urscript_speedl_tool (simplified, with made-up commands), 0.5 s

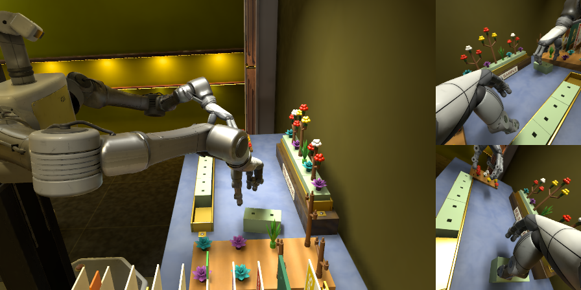R 55 501 748, 0 100 0, 54 0 84, 67, tips 12 9 134, 25 92 135, 7 92 135, -11 43 71. L -13 474 1058, -9 91 -41, -92 9 39, 62, tips 12 -12 134, 25 -89 136, 7 -90 135, -11 -44 71. Base. Camera 586, -2 42 91, 100 5 0

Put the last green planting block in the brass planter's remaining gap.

right: speedl(in_tool([-0.100, -0.018, 0.028, 0.00, 0.01, -0.61]), a=5)
right: rq_move(90)
right: set_thumb([0.000, 0.000, 0.000])
right: set_index([0.000, 0.000, 0.000])
right: set_middle([0.000, 0.000, 0.000])
right: set_ring([0.000, 0.000, 0.000])
left: speedl(in_tool([0.000, 0.000, 0.000, 0.00, 0.00, 0.00]), a=5)
left: rq_move(103)
left: set_thumb([0.000, 0.000, 0.000])
left: set_index([0.000, 0.000, 0.000])
left: set_middle([0.000, 0.000, 0.000])
left: set_ring([0.000, 0.000, 0.000])
set_base([0.000, 0.000, 0.000])
